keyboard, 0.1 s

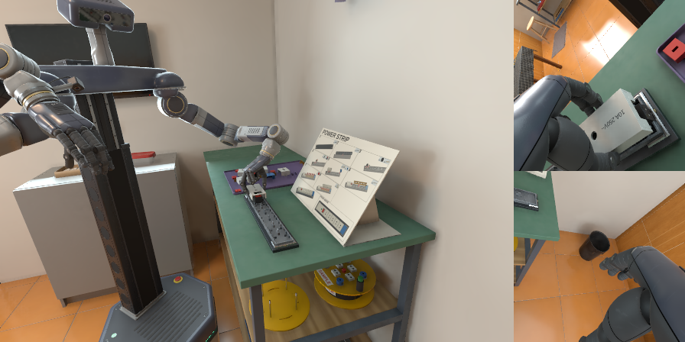R -377 141 520, 0 100 0, 94 0 -35, 96, tips 15 -12 123, 21 106 124, 4 106 125, -13 107 122, -28 104 102. L -31 396 921, 5 98 -21, 97 1 26, 49, tips 15 -14 124, 24 -79 125, 6 -79 125, -10 -43 56, -22 -42 51. Base. Camera 454, -2 33 95, 100 6 0

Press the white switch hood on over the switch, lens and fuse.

L> f1 x14
